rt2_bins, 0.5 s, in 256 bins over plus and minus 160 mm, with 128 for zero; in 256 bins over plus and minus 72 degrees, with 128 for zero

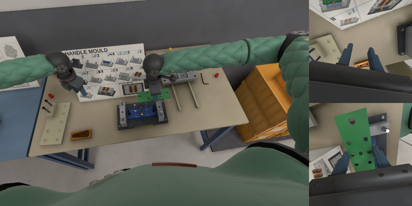R 551 -73 1004, 0 0 -100, -100 -2 0, 58. L 619 297 1007, 0 0 -100, -54 -84 0, 38. Base. Head -9 60. Camera 130 -8 1655, 49 -8 -87, -15 -99 0

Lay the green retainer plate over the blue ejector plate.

0 106 182 108 128 128 127 144 168 217 127 128 128 100 166 128 128 128 128 128
